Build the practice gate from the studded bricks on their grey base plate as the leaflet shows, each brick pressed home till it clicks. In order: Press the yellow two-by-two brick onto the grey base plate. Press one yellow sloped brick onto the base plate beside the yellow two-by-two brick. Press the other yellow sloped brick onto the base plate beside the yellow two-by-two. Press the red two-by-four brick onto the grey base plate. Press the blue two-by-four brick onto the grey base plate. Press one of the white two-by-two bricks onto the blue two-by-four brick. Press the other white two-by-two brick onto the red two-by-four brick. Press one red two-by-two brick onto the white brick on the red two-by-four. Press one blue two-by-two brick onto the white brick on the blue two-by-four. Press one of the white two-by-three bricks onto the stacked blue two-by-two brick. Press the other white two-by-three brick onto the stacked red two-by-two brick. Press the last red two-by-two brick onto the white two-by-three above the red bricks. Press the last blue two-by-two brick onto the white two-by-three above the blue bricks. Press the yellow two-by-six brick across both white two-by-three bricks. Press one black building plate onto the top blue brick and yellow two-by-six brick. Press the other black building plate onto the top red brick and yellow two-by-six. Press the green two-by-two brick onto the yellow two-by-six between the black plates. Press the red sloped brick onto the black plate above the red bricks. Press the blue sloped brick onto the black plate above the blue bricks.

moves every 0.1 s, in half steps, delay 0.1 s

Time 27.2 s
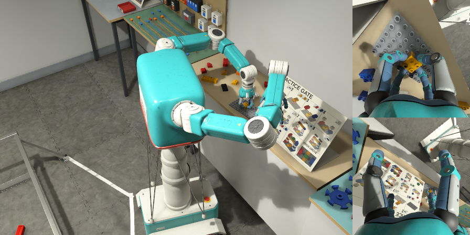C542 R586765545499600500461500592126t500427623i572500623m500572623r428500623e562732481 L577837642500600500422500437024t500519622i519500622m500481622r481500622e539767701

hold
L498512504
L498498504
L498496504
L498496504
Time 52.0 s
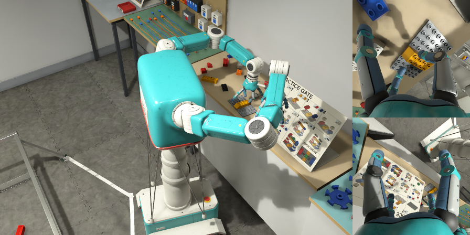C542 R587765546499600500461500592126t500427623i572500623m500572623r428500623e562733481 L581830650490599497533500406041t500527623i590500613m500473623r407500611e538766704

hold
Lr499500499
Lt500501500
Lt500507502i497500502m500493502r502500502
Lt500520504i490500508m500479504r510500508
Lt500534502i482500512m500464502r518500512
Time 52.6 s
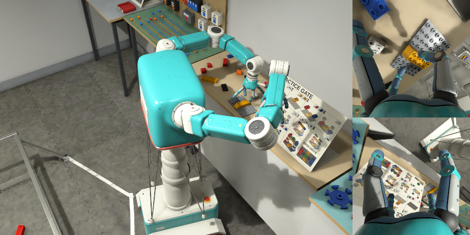C542 R587765546499600500461500592126t500427623i572500623m500572623r428500623e562733481 L581829650490599497533501406044t500529624i595500609m500472623r404500609e538765704

Lt500537498i480500512m500462498r520500512
Lm500473496r515500508
Lt500514497
Lt500505498
hold
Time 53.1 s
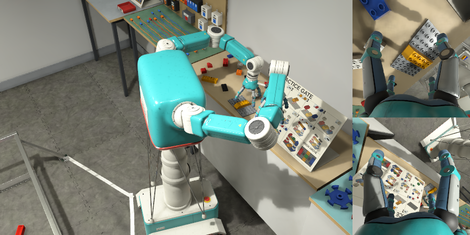C542 R587765546499600500461500592126t500427623i572500623m500572623r428500623e562733481 L581830650490599497533500406126t500572624i574500622m500429624r426500623e538765704

L498496501500498500500t500495500i495500501m500504500r505500500
L497486510500492500500t500487500i487500500m500512500r512500500
L495476524500482500500r511500500
L488476548502472499500t500491499i490500499m500510499r510500499
L483484572502462499500t500494499i489500499m500510499r510500499
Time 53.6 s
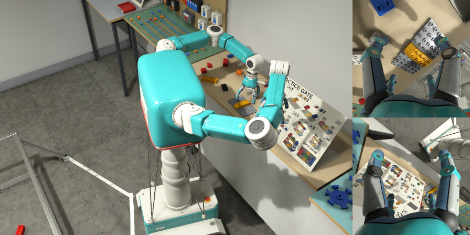C542 R587765545499600500461500592126t500427623i572500623m500572623r428500623e562733481 L580827652490599496540500408111t500562624i562500624m500438624r437500624e536764706

L481492590503454500500t500495500i488500500m500511500r511500500
L478498600504450499500t500495500i488500500m500512500r512500500
L478500602504448499500t500494500i487500500m500512500r512500500
L476500604504448499500t500493500i489500500m500511500r512500500
L476500604504446499500t500492500i495500500m500505500r505500500
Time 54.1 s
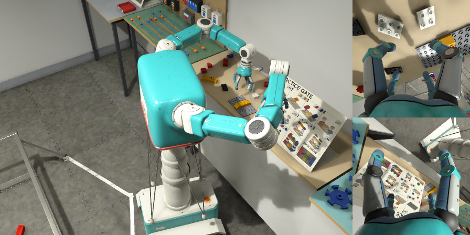C542 R587765546499600500461500592126t500427623i572500623m500572623r428500623e562733481 L575826676493600495574502433086t500553623i546500623m500454623r453500623e522761722

L478500602503446498500t500491500i496500500m500504500r505500500
L478500602502448499500t500491500i498500500
L476500604503448500500t500499500i494500499m500506499r506500499
L478500602504448499500t500492499i484500497m500517497r517500497
L478500602504448499500t500497500i497500500m500503500r503500500
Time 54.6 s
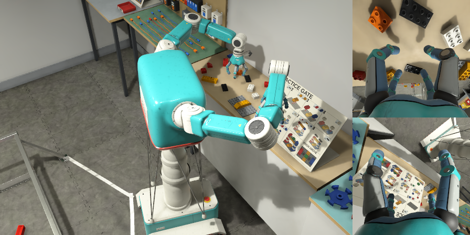C542 R587765546499600500461500592126t500427623i572500623m500572623r428500623e562733481 L569826705496600495597503478067t500542623i538500623m500461623r461500623e506759733

L476500604504448499500t500489498i491500498m500510498r509500498
L478500605504448499500t500501500i508500501m500492501r491500501
L478500602504448499500i508500501r492500501e468488513
L480502601503448498500t500504501e474490509
L481506593503452498500
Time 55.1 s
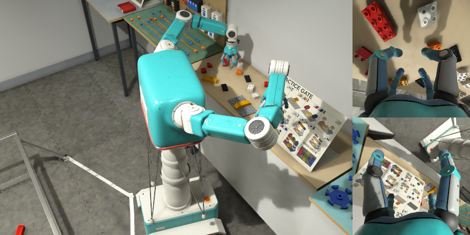C542 R587765546499600500461500592126t500427623i572500623m500572623r428500623e562733481 L563827733499600498596502527058t500537622i535500622m500466622r465500623e494756738

L480512579503458500500
L487516557503468500500
L492520533503478500500
L495514514502488499500
hold
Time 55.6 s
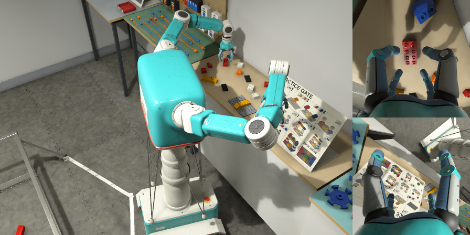C542 R587765546499600500461500592126t500427623i572500623m500572623r428500623e562733481 L560831752500600499581501559063t500539623i539500623m500462623r461500623e492758739

hold
hold
L498510501
L498522504500498500500
L497528502
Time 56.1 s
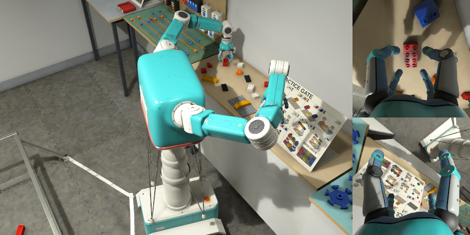C542 R587765545499600500461500592126t500427623i572500623m500572623r428500623e562733481 L560833752500600500580500561063t500539623i539500623m500462623r461500623e492758739

L497524500
L499512498
hold
L500498500
hold
Lt500496500i496500500m500504500r504500500
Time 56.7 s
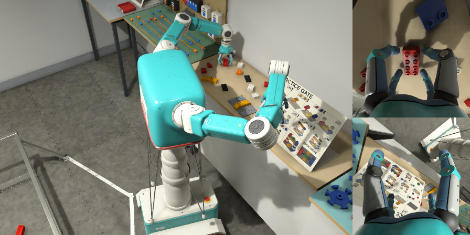C542 R587765545499600500461500592126t500427623i572500623m500572623r428500623e562733481 L559838753500600500579500561063t500539623i539500623m500462623r461500623e493761739

Lt500495500i495500500r505500500
Lm500504500r505500500
Lt500495500i495500500m500504500r505500500
Lt500495500i495500500m500504500r505500500
Lt500495500m500504500r505500500
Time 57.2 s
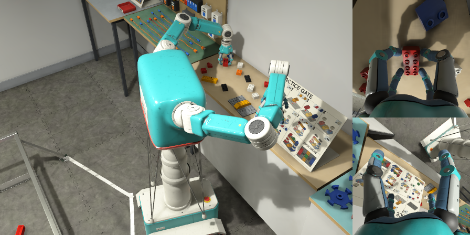C542 R587765546499600500461500592126t500427623i572500623m500572623r428500623e562733481 L559838753500600500579500561052t500532623i533500623m500467623r467500623e493761739

Lt500495500i496500500m500504500r505500500
Lt500501500i501500500m500504500r505500500
Lt500496499i494500499m500506499r506500499
Lt500486495i480500493m500519493r519500492
Lt500477489i468500484m500530485r530500484
Lt500476488i467500482m500533482r533500481
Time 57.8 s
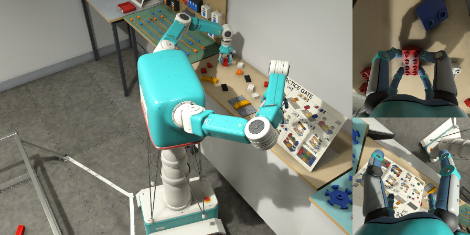C542 R587765546499600500461500592126t500427623i572500623m500572623r428500623e562733481 L560838753500600500579500561042t500527623i528500623m500471622r473500623e493761739

L497494500r532500482
L499480498t500479490
L500464493500504500500t500480490
L503452473500510500500
L508450447500516500500
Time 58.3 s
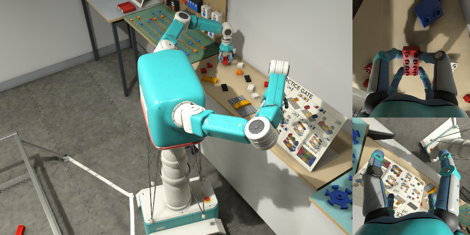C542 R587765546499600500461500592126t500427623i572500623m500572623r428500623e562733481 L560834752500600500580500560039t500525621i527500622m500472622r473500622e492759739

L512464422500522500500
L517482404500524500500
L517494394500524500500
L517496394500524500500
L517496394500524500500e536500489
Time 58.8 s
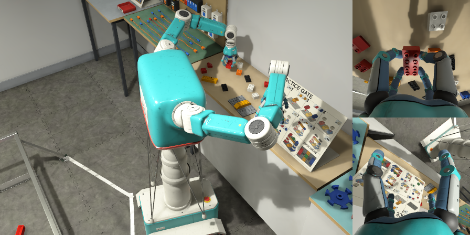C542 R587765546499600500461500592126t500427623i572500623m500572623r428500623e562733481 L564828728500600500591500541040t500526622i527500622m500472622r473500622e494756738

L518496395500524500500
L517496394498524501500
L517498394498522501500
L517496394500524500500
L517496394500524500500
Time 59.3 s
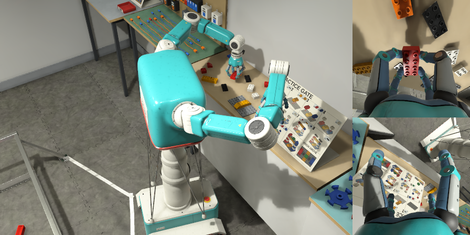C542 R587765546499600500461500592126t500427623i572500623m500572623r428500623e562733481 L569828699500600500598500520041t500526622i528500622m500472622r473500622e506758733

L517496394499524498500
L517498394499524498500
L516498397500524500500
L515498395500524500500e563504444
L517496394500524500500
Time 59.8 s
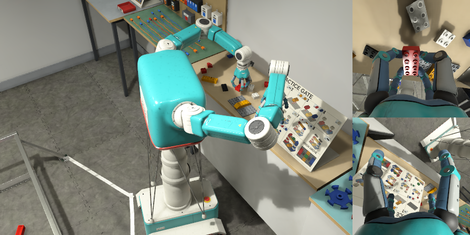C542 R587765546499600500461500592126t500427623i572500623m500572623r428500623e562733481 L574828670500600500600500497041t500526622i528500622m500472622r473500622e522762722

L518496395500524500500
L515498395499524498500
L516500397499522498500
L513508406500520500500
L511516420500520500500
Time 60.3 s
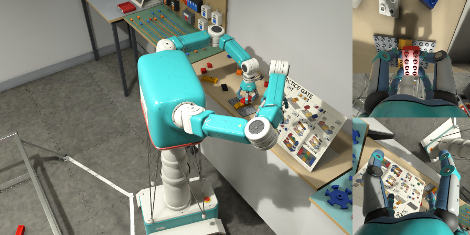C542 R587765546499600500461500592126t500427623i572500623m500572623r428500623e562733481 L579828641500600500597500475041t500526622i528500622m500472622r473500622e538764703

L507526448499514498500
L502528476499508498500
L500518493
hold
hold
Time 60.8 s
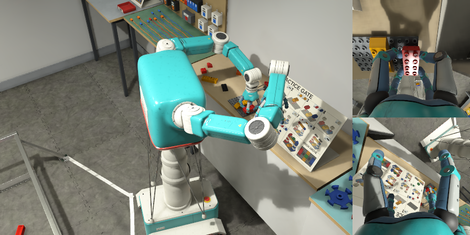C542 R587765546499600500461500592126t500427623i572500623m500572623r428500623e562733481 L581834632500600500594500466041t500526622i528500622m500472622r473500622e543768692

hold
Re498490497 L500502500501500502500
L501508502503500500500
L500508500
L496506501
L494502499
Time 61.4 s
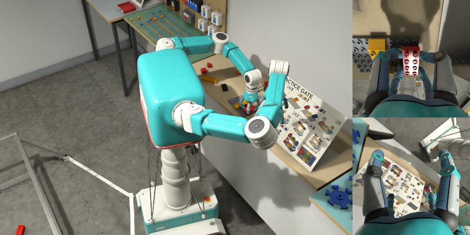C542 R587765545499600500461500592126t500427623i572500623m500572623r428500623e562732481 L581836632500600501594500466041t500526622i528500622m500472622r473500622e543768691

L493504497
L496510498
L497520500
L497528500
L497532500
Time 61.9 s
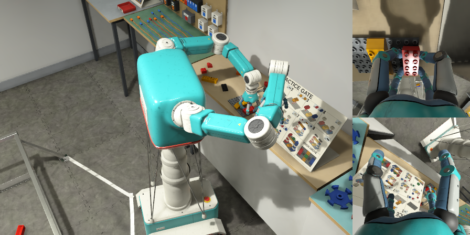C542 R587765545499600500461500592126t500427623i572500623m500572623r428500623e562732481 L581836632500600501594500466041t500526622i528500622m500472622r473500622e543768691

L497534500500498503500
hold
hold
L497516500
L497500500
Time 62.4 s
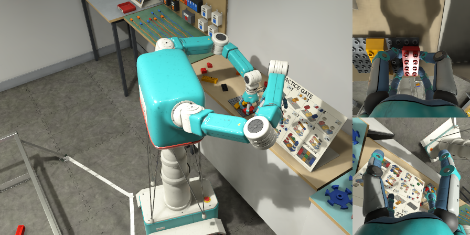C542 R586765545499600500461500592126t500427623i572500623m500572623r428500623e562732481 L581837632500600501594500467041t500526622i528500622m500472622r473500622e543769691

L497496500500500500500
L497496500
hold
L497498500
hold
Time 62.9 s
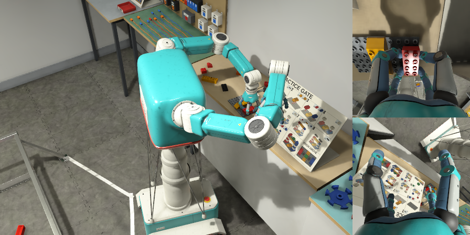C542 R587765545499600500461500592126t500427623i572500623m500572623r428500623e562732481 L581836632500600501594500467041t500526622i528500622m500472622r473500622e543768691

L497500500
hold
L497504500
L498512501
L498520501
L498528501
L500532500
L498528501
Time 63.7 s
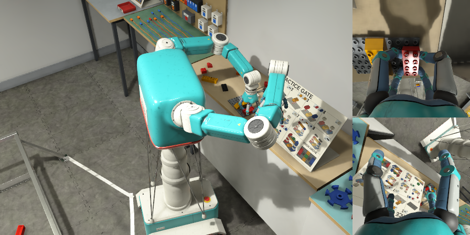C542 R586765545499600500461500592126t500427623i572500623m500572623r428500623e562732481 L581838632500600501594500467041t500526622i528500622m500472622r473500622e543769691

hold
hold
L497514500t500489496i482500494m500517494r517500494
L497502500500500500500t500501500i499500500m500501500r501500500
L497498500t500501500i501500500m500499500r499500500
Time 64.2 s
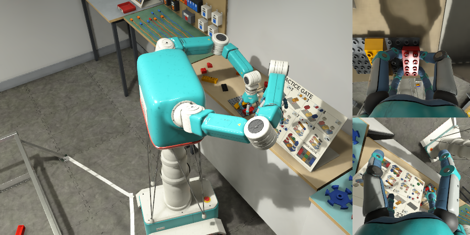C542 R587765545499600500461500592126t500427623i572500623m500572623r428500623e562732481 L581837632500600501594500467041t500527622i528500622m500472622r473500622e543769691

Lt500502500i502500500m500497500r498500500
Lt500503500i503500500m500497500r497500500
L500496500t500506500i506500500m500494500r493500500
L500482500t500508501i507500501m500493501r491500501
L496466498i505500501m500495501
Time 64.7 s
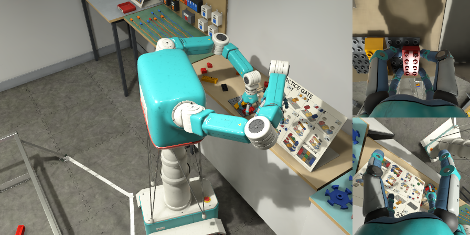C542 R587765546499600500461500592126t500427623i572500623m500572623r428500623e562732481 L580837632500600501594500467053t500533622i534500622m500466622r467500622e543769691

L480458492t500503501m500498501r497500501
L461458487
L438470479
L420484472
L423494472
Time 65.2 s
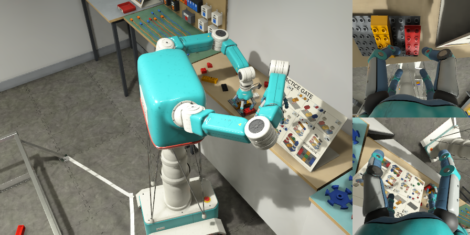C542 R587765546499600500461500592126t500427623i572500623m500572623r428500623e562732481 L570828628501600501594500467061t500537623i537500623m500463623r463500623e543764693

L434502477
L453512482
L470518490
L486512495
L496502498
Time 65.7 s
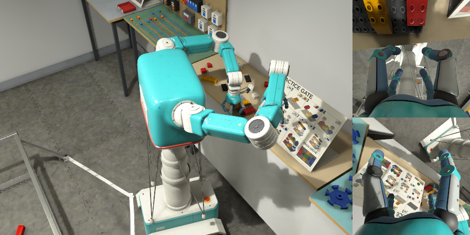C542 R587765545499600500461500592126t500427623i572500623m500572623r428500623e562732481 L557831623500600501594500467061t500537623i537500623m500463623r463500623e543766693

hold
hold
R499498498 L499498498 B500501497
B500501487
B500501472
R495496496 B500500458
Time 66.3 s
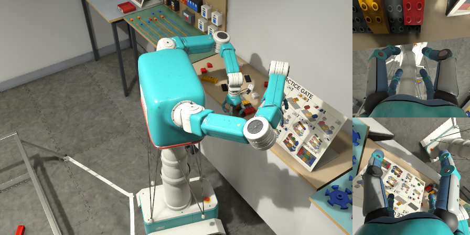C542 R586766543499600500463500593126t500427623i572500623m500572623r428500623e560732480 L558831622500600501593500464061t500537623i537500623m500463623r463500623e544767692

B500498447
R499498498 B500497438
L501498499 B501495431
R499498499 B501493428
B501491430
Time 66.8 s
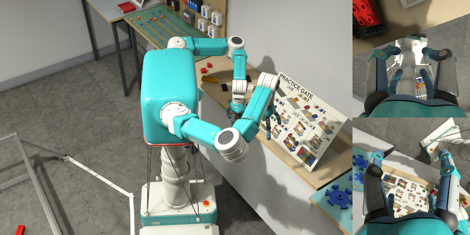C542 R572765522499600500485500599126t500427623i572500623m500572623r428500623e535732467 L562831605501600501583500445061t500537623i537500623m500463623r463500623e563767678

B501488433
B501486440
B501483448
L498498499 B501481458
B501480471
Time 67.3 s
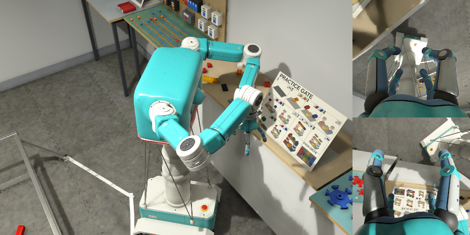C542 R553765505499600500508500600126t500427623i572500623m500572623r428500623e503732459 L563831587501600501568500427061t500537623i537500623m500463623r463500623e581767657

B501478484
L499498502
R499496502
hold
L499498502
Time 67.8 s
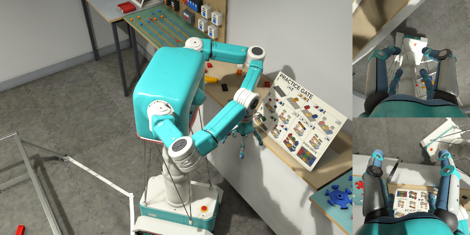C542 R550765502499600500512500599126t500427623i572500623m500572623r428500623e496732459 L563831584501600501565500424061t500537623i537500623m500463623r463500623e585767651

hold
R497498501
hold
hold
L500480500500502500500t500502500i501500500m500498500r498500500 B500500500
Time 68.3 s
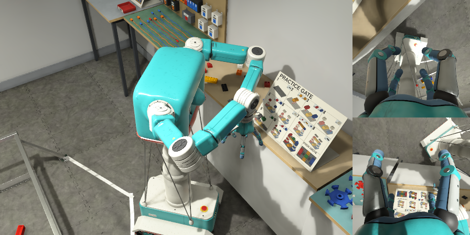C542 R550765502499600500512500599126t500427623i572500623m500572623r428500623e496732459 L563831584501600501565500424061t500537623i537500623m500463623r463500623e585767651

L499460502500504500500
L497436501500506500500
L499418502500508500500i501500500
L501402503500510500500
L503394503500510500500
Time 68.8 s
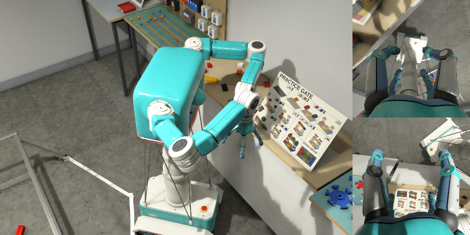C542 R550765502499600500512500599126t500427623i572500623m500572623r428500623e496732459 L563816584501600500561500421064t500539623i538500623m500461623r461500623e586759652

L503390503500510500500
L505390504500512500500
L510390507500512500500
L514392508502510501500
L517394512502510501500
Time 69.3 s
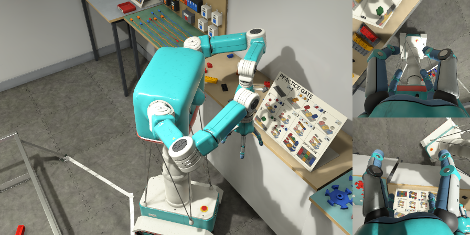C542 R550765502499600500512500599126t500427623i572500623m500572623r428500623e496732459 L565787586501600500552500415064t500539623i538500623m500461623r461500623e585743654

L523398517500512500500e485436519
L541410530500512500500e484438536
L558428542500510500500e483448547
L574462551500510500500e488472556
L584486557500510500500e496498557
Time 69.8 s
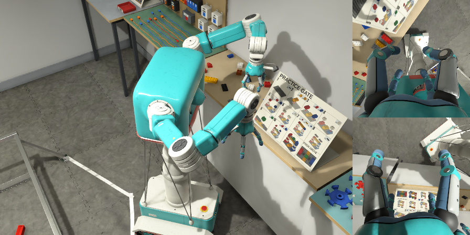C542 R550765502499600500512500599126t500427623i572500623m500572623r428500623e496732459 L577764594500600500543500410064t500539623i538500623m500461623r461500623e581727662

L588498562500510500500
L588498562501512498500e496506549
L588498562501512498500e490496542
L588496562501512498500e493502534
L587498561500510500500e499514526
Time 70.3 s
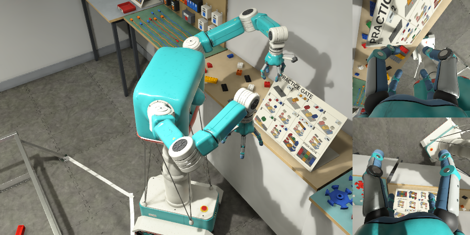C542 R550766502499600500512500599126t500427623i572500623m500572623r428500623e496732459 L601763610500600500534500406064t500539623i538500623m500461623r461500623e580727676

L588500562500510500500e501512518
L588498562501512498500
L587498561501512498500
L587502561501512498500
L585510560501510498500
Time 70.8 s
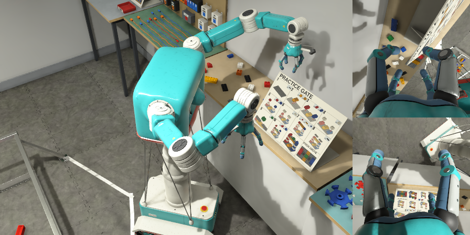C542 R550765502499600500512500599126t500427623i572500623m500572623r428500623e496732459 L626764627500600500524500403064t500539623i538500623m500461623r461500623e580730680

L574536551501510498500
L556564541501512498500
L533586524500512500500
L513598510498510499500
L501604503499510497500
